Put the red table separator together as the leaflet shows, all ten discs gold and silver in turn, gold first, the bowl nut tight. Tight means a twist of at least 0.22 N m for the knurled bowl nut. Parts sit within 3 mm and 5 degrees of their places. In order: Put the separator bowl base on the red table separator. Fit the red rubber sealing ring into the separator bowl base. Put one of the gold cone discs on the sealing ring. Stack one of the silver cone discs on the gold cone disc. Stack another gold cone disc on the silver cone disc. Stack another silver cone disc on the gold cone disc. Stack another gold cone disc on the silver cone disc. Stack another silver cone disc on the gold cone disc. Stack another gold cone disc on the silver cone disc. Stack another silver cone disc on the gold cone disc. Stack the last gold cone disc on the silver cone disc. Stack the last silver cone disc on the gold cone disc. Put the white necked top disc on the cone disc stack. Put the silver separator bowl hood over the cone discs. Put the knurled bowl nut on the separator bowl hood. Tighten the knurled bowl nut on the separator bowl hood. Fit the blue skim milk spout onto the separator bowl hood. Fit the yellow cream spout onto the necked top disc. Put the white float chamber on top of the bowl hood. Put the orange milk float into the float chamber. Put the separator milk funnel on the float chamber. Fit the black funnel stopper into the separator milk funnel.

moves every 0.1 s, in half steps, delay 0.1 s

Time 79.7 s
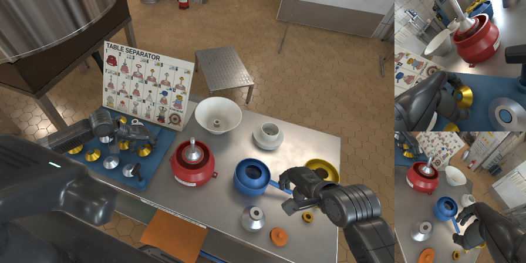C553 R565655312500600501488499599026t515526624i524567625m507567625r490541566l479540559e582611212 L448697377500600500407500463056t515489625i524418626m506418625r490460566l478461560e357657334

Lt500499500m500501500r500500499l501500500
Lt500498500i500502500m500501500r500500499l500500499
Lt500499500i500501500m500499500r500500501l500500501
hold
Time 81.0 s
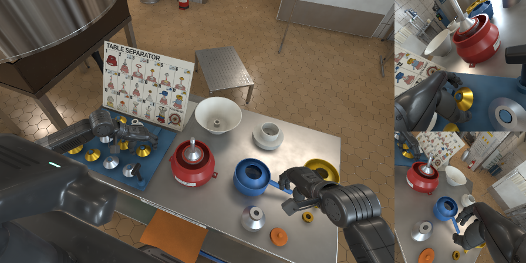C553 R565655312500600501488499599026t515526624i524567625m507567625r490541566l479540559e582611212 L448697377500600500407500463068t515495625i524411626m506411625r490460566l479461560e357657334

L498450501
L497456499
L498474501
hold
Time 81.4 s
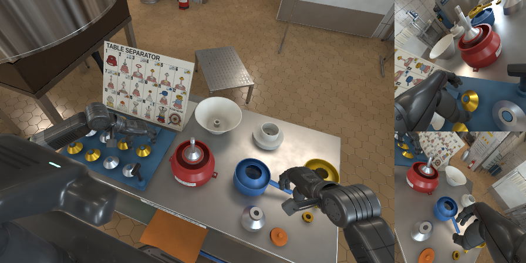C553 R565655312500600501488499599026t515526624i524567625m507567625r490541566l479540559e582611212 L448687377500600500407500463068t515495625i524411626m506411625r490460566l479461560e357654336

L500498500
hold
L499500498
L500512500
L500524500
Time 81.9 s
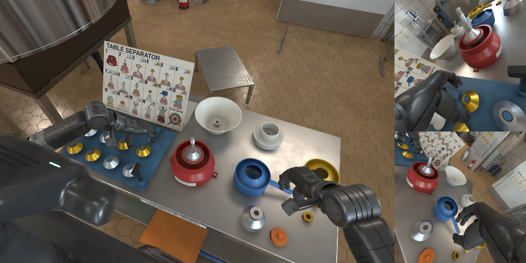C553 R565655312500600501488499599026t515526624i524567625m507567625r490541566l479540559e582611212 L448687377500600500407500463068t515495625i524411626m506411625r490460566l479461560e357654337

L500534500
L498536501502498499500
L498532501
L499524498
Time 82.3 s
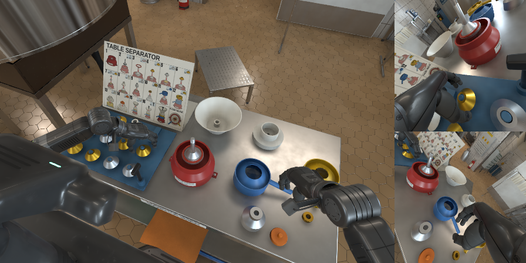C553 R565655312500600501488499599026t515526624i524567625m507567625r490541566l479540559e582611212 L448695377500600500407500462068t515495625i524411626m506411625r490460566l479461560e357656335

hold
L500504500
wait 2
L498498501t500498500i500502500m500503500
L496498502t500496500i500504500m500505500
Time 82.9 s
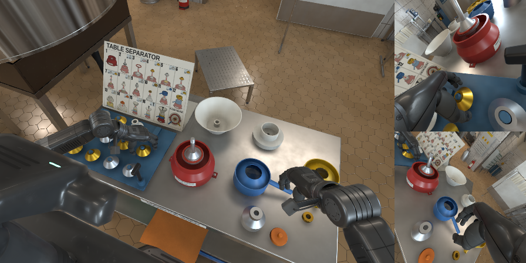C553 R565655312500600501488499599026t515526624i524567625m507567625r490541566l479540559e582611212 L448697377500600500407500462068t515495625i524411626m506412625r490460566l479461560e357657334

Lm500505500
Lt500496500i500504500m500504500
Lt500496500i500504500m500503500
Lt500501500i500499500m500501500
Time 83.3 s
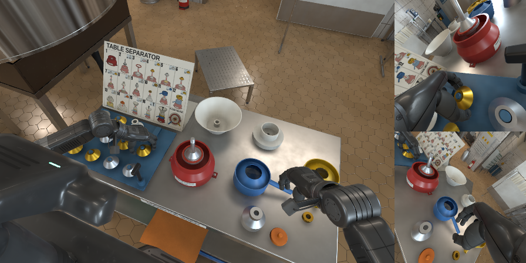C553 R565655312500600501488499599026t515526624i524567625m507567625r490541566l479540559e582611212 L448697378500600500407501462059t515490625i524416626m506417625r490460566l479461560e357657334

Lt500498500i500501500m500502500r500500499l500500499
Li500502500m500501500r499500500l500500499
Li500501500m500501500r500500499
Lt500498500i500501500m500501500r500500498l500500499
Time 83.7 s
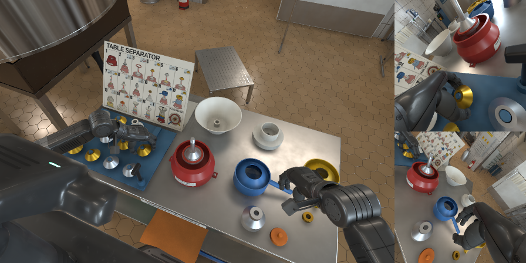C553 R565655312500600501488499599026t515526624i524567625m507567625r490541566l479540559e582611212 L448697378500600500407501462055t515489625i524418626m506419625r490460566l479461559e357657334

Lt500501500i500499500m500498500r500500501l500500501
Lt500507500i500493500m500492500r500500501
hold
hold
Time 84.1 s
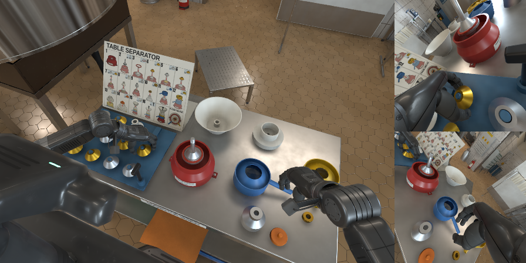C553 R565655312500600501488499599026t515526624i524567625m507567625r490541566l479540559e582611212 L448697378500600500407501462059t515490625i524416626m506416626r490460566l478461560e357657334

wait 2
Lm500501500
L500500500t500496500i500504500m500505500
hold
Li500504500m500505500
Lt500497500i500504500
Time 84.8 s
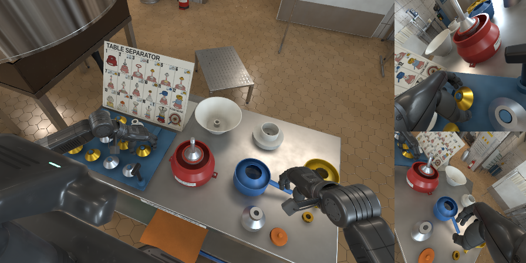C553 R565655312500600501488499599026t515526624i524567625m507567625r490541566l479540559e582611212 L448697378500600500407501462062t515492625i524414626m506416625r490460566l478461560e357657334

Lt500497500
Lt500497500
Lm500502500r500500499l501500499
Lt499500500m500501500r500499500l501500500
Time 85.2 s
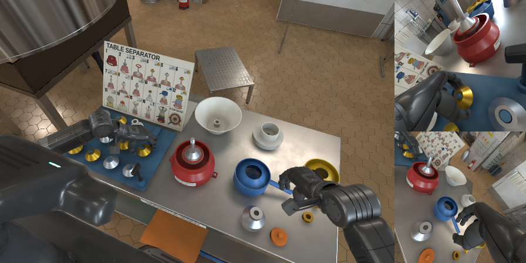C553 R565655312500600501488499599026t515526624i524567625m507567625r490541566l479540559e582611212 L448697378500600500407501462057t516490625i524418626m506418626r490460566l478461560e357657334

Lt500499500i500501500m500501500
Lt500499500i500500499m500499500r500500501
hold
hold
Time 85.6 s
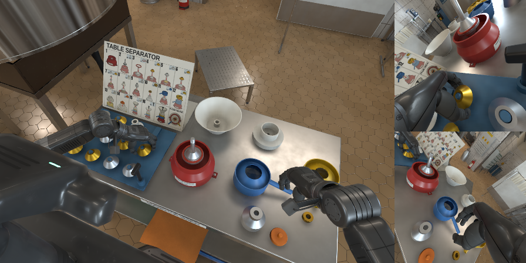C553 R565655312500600501488499599026t515526624i524567625m507567625r490541566l479540559e582611212 L448697378500600500407501462055t515489625i524419625m506419626r490459566l479461560e357657334

Lt500504500i500496501m500495500
Lt500507500i500493501m500493500
hold
hold
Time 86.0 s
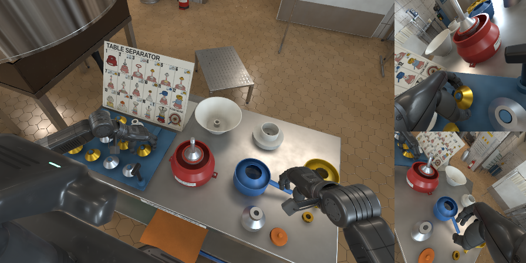C553 R565655312500600501488499599026t515526624i524567625m507567625r490541566l479540559e582611212 L448697378500600500407501462063t515492625i524414626m506414626r490460566l479461560e357657334

hold
hold
L500478500
L500456500
L500450500
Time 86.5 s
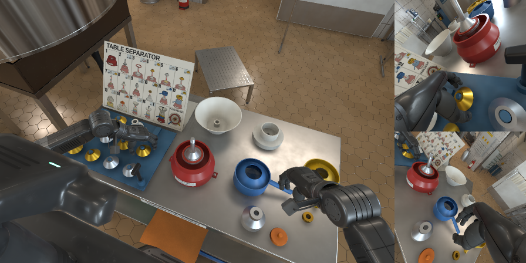C553 R565655312500600501488499599026t515526624i524567625m507567625r490541566l479540559e582611212 L448697377500600500407500462069t515495625i524411626m506412626r490460566l479461560e357657334

L499456498
L497474499
L498490501
hold
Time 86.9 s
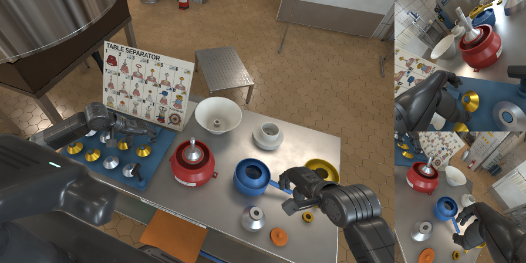C553 R565655312500600501488499599026t515526624i524567625m507567625r490541566l479540559e582611212 L448687377500600501407501462069t515495625i524411626m506412626r490460566l479461560e357654336

hold
hold
hold
L500512500
L500526500
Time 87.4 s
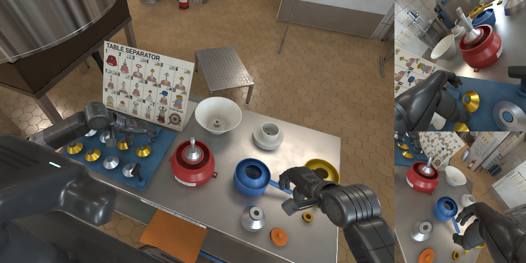C553 R565655312500600501488499599026t515526624i524567625m507567625r490541566l479540559e582611212 L448687378500600500407500462069t515495625i524411626m506412626r490460566l479461560e357654336

L499534498498502501500
L497536499
L498532501
L498524501
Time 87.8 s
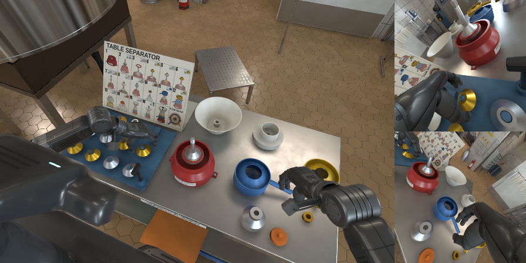C553 R565655312500600501488499599026t515526624i524567625m507567625r490541566l479540559e582611212 L448694377500600500407500463069t515495625i524411626m506412626r490460566l479461560e357656335

L500514500
hold
hold
hold
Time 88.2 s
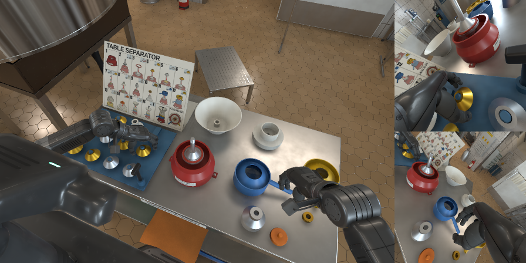C553 R565655312500600501488499599026t515526624i524567625m507567625r490541566l479540559e582611212 L448697377500600500407500463069t515495625i524411626m506412626r490460566l479461560e357657334

Lt500496500i500503500m500505500
L498498501
Lt500496500i500503500m500505500
Lt500496500i500504500m500503500
L498498501
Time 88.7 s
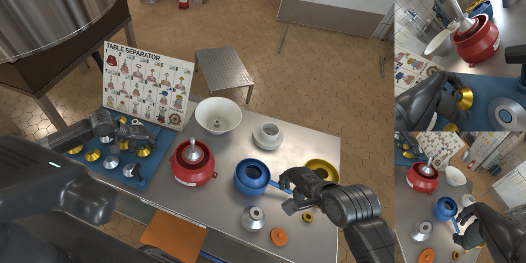C553 R565655312500600501488499599026t515526624i524567625m507567625r490541566l479540559e582611212 L448697377500600500407500463061t515492625i524415626m506417626r490460566l479461560e357657334

Lt500497500i500503500
Li500500499m500502500r500500499l500500499
Lt500499500i500501500m500501500
Lt500498500i500501500m500502500
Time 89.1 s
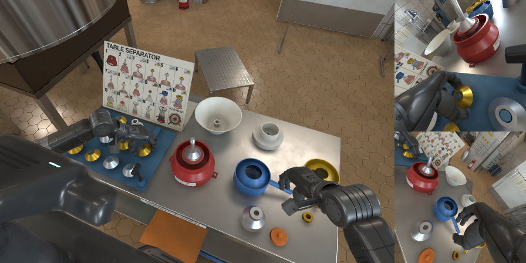C553 R565655312500600501488499599026t515526624i524567625m507567625r490541566l479540559e582611212 L448697378500600500407500463055t515489625i524418625m506419626r490460566l479461559e357657334

Lt500499500m500499500
Lr500500501l500500501
hold
hold
Lt500506500i500494500m500494500
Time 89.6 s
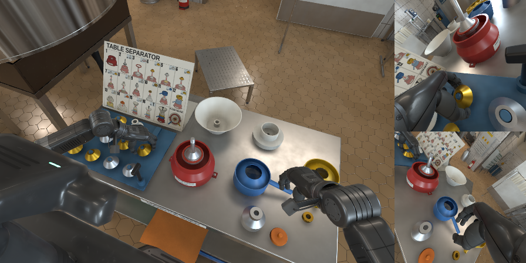C553 R565655312500600501488499599026t515526624i524567625m507567625r490541566l479540559e582611212 L448697378500600500407500463054t515488625i524419625m506418626r490460566l479461560e357657334

Lt500507500i500492500m500493500
Li500494500
hold
hold
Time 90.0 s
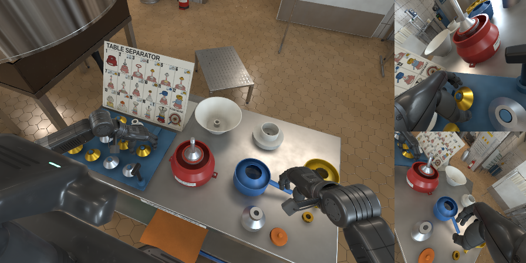C553 R565655312500600501488499599026t515526624i524567625m507567625r490541566l479540559e582611212 L448697378500600500407500463068t515494625i524412626m506412626r490460566l479461560e357657334

hold
L500478500
L500458500
L500450500
L500456500
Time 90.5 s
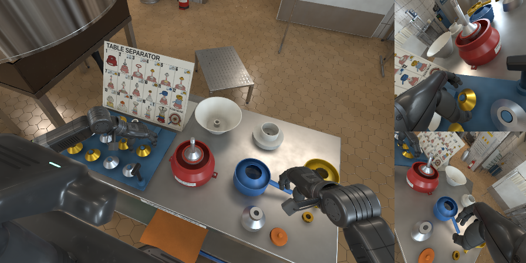C553 R565655312500600501488499599026t515526624i524567625m507567625r490541566l479540559e582611212 L448692377500600500407500463068t515495625i524412626m506412626r490460566l479461560e357656335

L498474501
hold
hold
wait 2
L500512500
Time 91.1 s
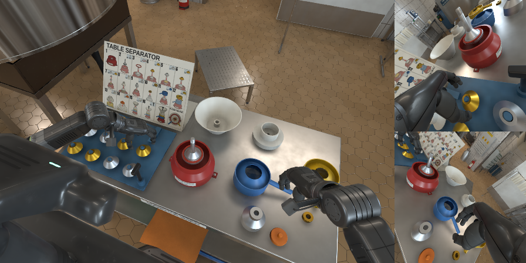C553 R565655312500600501488499599026t515526624i524567625m507567625r490541566l479540559e582611212 L448687378500600500407500463068t515495625i524412626m506412626r490460566l479461560e357654337

L500524500
L499534498
L498536501
L498532501
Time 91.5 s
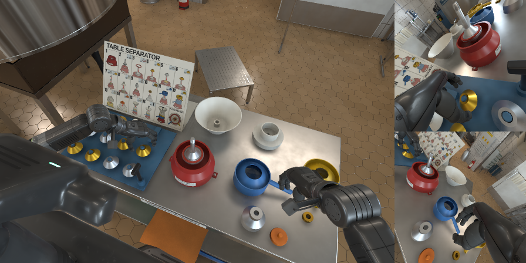C553 R565655312500600501488499599026t515526624i524567625m507567625r490541566l479540559e582611212 L448692377500600500407500463068t515495625i524412626m506412626r490460566l479461560e357656336

L500524500
L499512498
hold
hold
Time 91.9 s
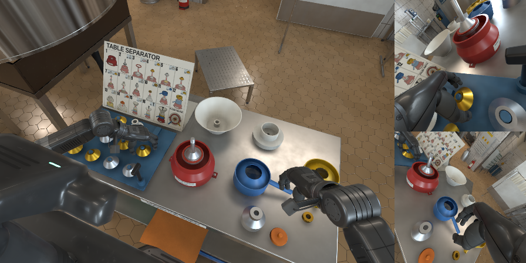C553 R565655312500600501488499599026t515526624i524567625m507567625r490541566l479540559e582611212 L448697377500600500407500463068t515495625i524412626m506412626r490460566l479461560e357657334

L498500501500498500500
hold
hold
L501498502t500498500i500502500m500503500
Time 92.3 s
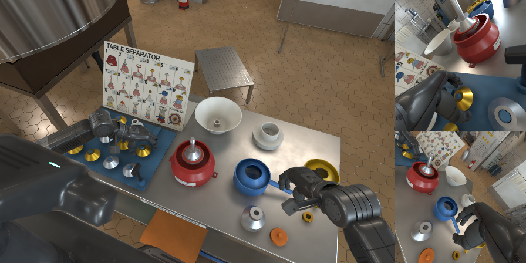C553 R565655312500600501488499599026t515526624i524567625m507567625r490541566l479540559e582611212 L448697377500600500407500462068t515495625i524412626m506412626r490460566l479461560e357657334

Lt500496500i500504500m500505500
Li500504500m500505500
Lt500496500i500504500m500504500
Li500504500
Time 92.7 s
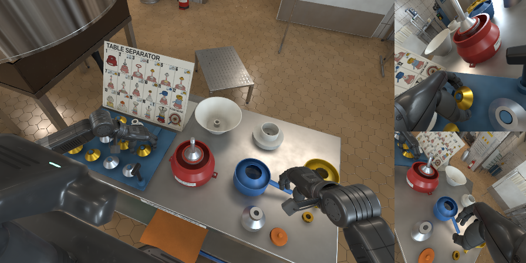C553 R565655312500600501488499599026t515526624i524567625m507567625r490541566l479540559e582611212 L448697378500600500407500462060t515491625i524415626m506417626r490460566l479461560e357657334

Lt500497500
Li500501500m500502500r500500499l500500499
Lt499499500m500501500
Lt500498500i500502500m500502500
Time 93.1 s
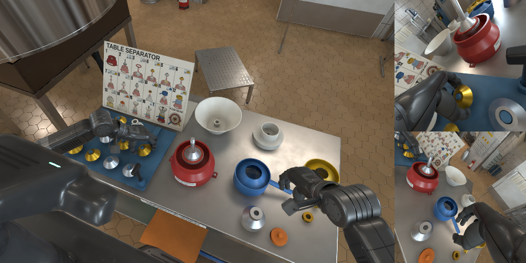C553 R565655312500600501488499599026t515526624i524567625m507567625r490541566l479540559e582611212 L448697378500600500407500462055t515489625i524419626m506419626r490460566l479461560e357657334

Lt500499500i500501500m501500500
Li500500499r500500501
Lt500505500i500494500m500494500
Lt500507500i500492500m500492500
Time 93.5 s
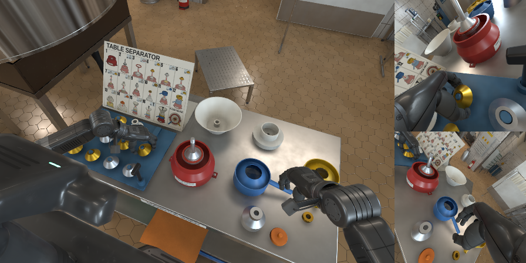C553 R565655312500600501488499599026t515526624i524567625m507567625r490541566l479540559e582611212 L448697378500600500407500462054t515488625i524419625m507419626r490460566l478461559e357657334

hold
Li500497500
hold
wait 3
L498478501
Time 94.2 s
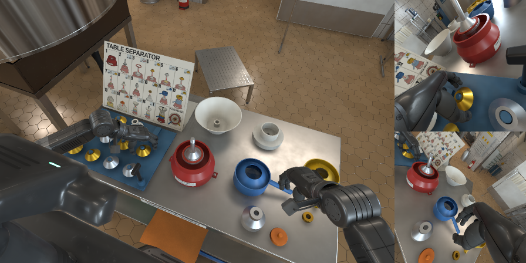C553 R565655312500600501488499599026t515526624i524567625m507567625r490541566l479540559e582611212 L448697378500600500407500462068t515495625i524411625m507412626r490460566l478461559e357657334

L498458501
L500450500
L499456498
L497472499
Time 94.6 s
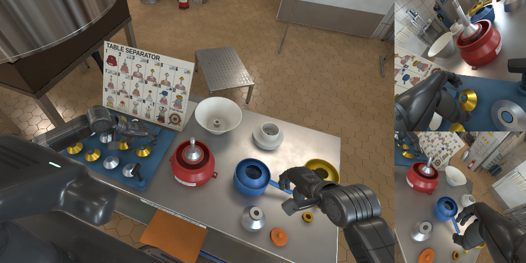C553 R565655312500600501488499599026t515526624i524567625m507567625r490541566l479540559e582611212 L448692378500600500407500462068t515495625i524411625m507412626r490460566l478461559e357655336

hold
hold
hold
hold
L500512500
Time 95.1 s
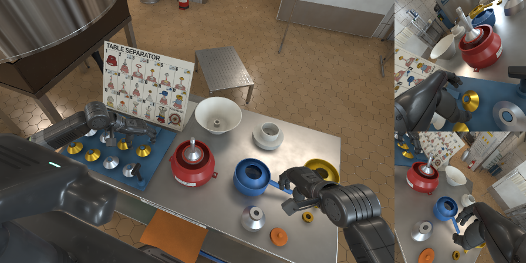C553 R565655312500600501488499599026t515526624i524567625m507567625r490541566l479540559e582611212 L448687377500600500407500462068t515495625i524411625m507412626r490460566l478461559e357654337

L500524500
L500534500
L499536503502502499500
L498532501
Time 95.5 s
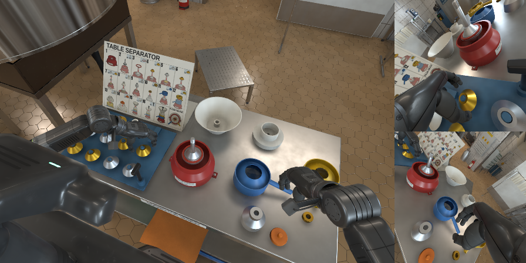C553 R565655312500600501488499599026t515526624i524567625m507567625r490541566l479540559e582611212 L448692377500600500407500462068t515495625i524411625m507412626r490460566l478461559e357656336

L500524500
L500514500
hold
hold
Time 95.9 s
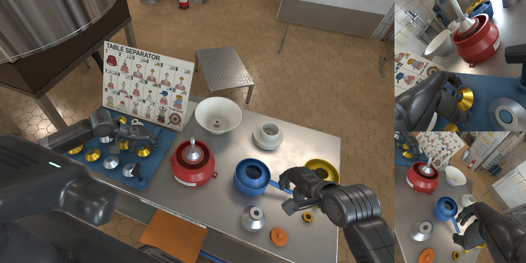C553 R565655312500600501488499599026t515526624i524567625m507567625r490541566l479540559e582611212 L448697378500600500407500463068t515495625i524411625m507412626r490460566l478461559e357657334

hold
Lt500496500i500505500m500505500
L498498501
Li500505500m500505500
Lt500497500i500504500m500503500
Lt500497500
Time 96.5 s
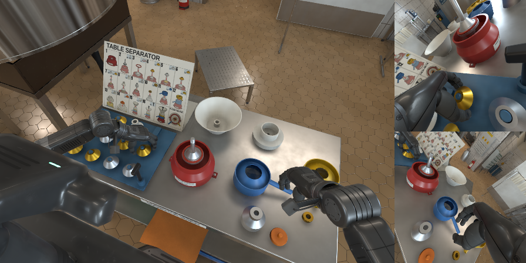C553 R565655312500600501488499599026t515526624i524567625m507567625r490541566l479540559e582611212 L448697378500600500407500463060t515492625i524416625m507416626r490460566l478461559e357657334

L497498499t500501500i500501500
Lt500498500i500501500m500502500r500500499
Lt500499500i501500500m500501500r499500500
Lt500498500i500501500m500502500r500500499
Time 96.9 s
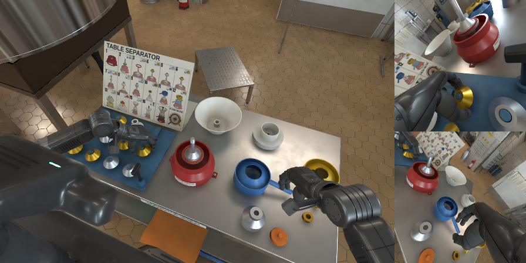C553 R565655312500600501488499599026t515526624i524567625m507567625r490541566l479540559e582611212 L448697377500600500407500463056t515490625i524419625m506419626r490460566l478461559e357657334

Lt500498500r500500498l501500499
Ll501500498
Lt500498500r500499498
hold
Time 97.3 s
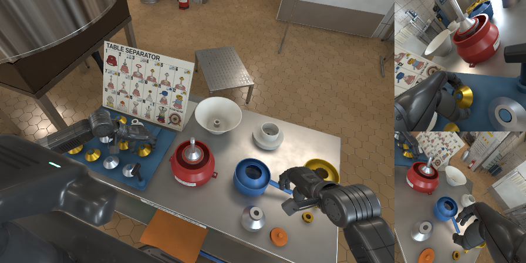C553 R565655312500600501488499599026t515526624i524567625m507567625r490541566l479540559e582611212 L448697377500600500407500463054t515488625i524419625m506420626r490460564l479461558e357657334

Lm500499500
hold
Lt500501500i500499500
Lt500503500i500496500m500496500r500500501l500500501
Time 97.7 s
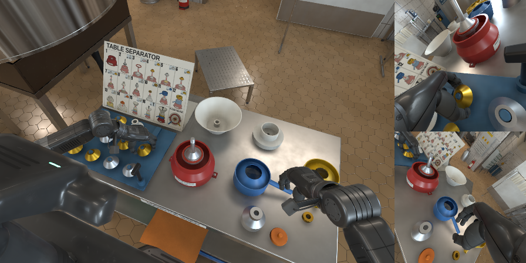C553 R565655312500600501488499599026t515526624i524567625m507567625r490541566l479540559e582611212 L448697377500600500407500463053t515487625i524419625m506420626r490459563l479461557e357657334

Lt500507500i500493500m500493500r500500502l500500502
Lt500507500i500493500m500493500
Lr500500502
hold
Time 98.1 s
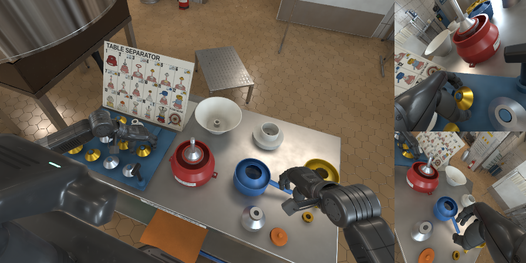C553 R565655312500600501488499599026t515526624i524567625m507567625r490541566l479540559e582611212 L448697377500600500407500463065t515493625i524413626m506413626r490459565l479461559e357657334

hold
hold
L500478500
L500456500
L500450500
